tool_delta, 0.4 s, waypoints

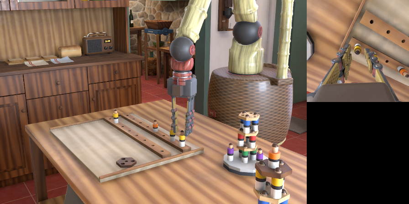R 93 445 1207, 0 100 0, -89 1 46, 34. Base. Camera 537, 0 28 96, 100 2 0

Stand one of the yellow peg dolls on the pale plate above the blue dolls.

R499500524500500500466 B500500500
